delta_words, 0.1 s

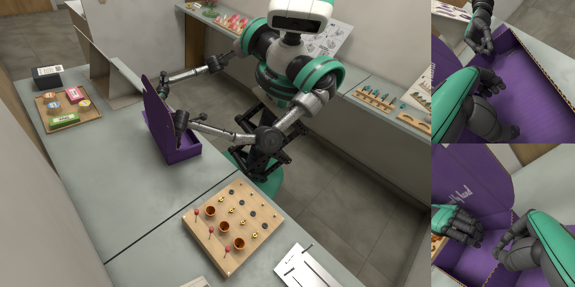R -167 700 801, 60 28 -75, -79 7 -61, 0, tips 20 40 124, 17 52 124, 6 44 72, -10 41 65, -21 39 59. L -107 709 669, -1 100 -1, 50 0 -87, 66, tips 15 -6 125, 21 -87 125, 4 -87 125, -13 -88 122, -27 -87 110. Base. Camera 1574, 8 73 68, 99 -11 0

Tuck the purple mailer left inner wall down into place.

R right 1 down 8 near 1 tipright 1t496497500i499504501m500500500r500500500l500500500 L left 2 down 27 near 1 tipaway 1 tipright 1 open 1t500500500i500500499r500500500l500498499 B500500500
